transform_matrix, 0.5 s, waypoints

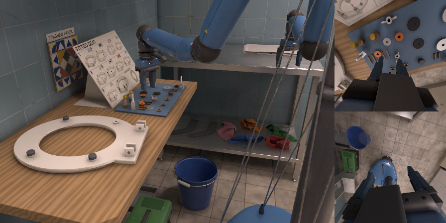R 270 -443 112, 0 0 -100, -57 -82 0, 94. L 566 219 86, 0 0 -100, 0 -100 0, 38. Base. Camera -369 936 509, 68 -60 -42, -67 -74 -2
right matrix: 0.823 -0.568 0.001 0.270 -0.568 -0.823 -0.002 -0.443 0.002 0.001 -1.000 0.112; gripper: 0.094
left matrix: 1.000 -0.003 0.003 0.566 -0.003 -1.000 0.003 0.219 0.003 -0.003 -1.000 0.086; gripper: 0.038
base: 0.000 0.000 0.000

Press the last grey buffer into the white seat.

right matrix: 0.823 -0.568 0.001 0.270 -0.568 -0.823 -0.002 -0.442 0.002 0.001 -1.000 0.112
left matrix: 1.000 -0.004 0.002 0.564 -0.004 -1.000 -0.002 0.095 0.002 0.002 -1.000 0.053
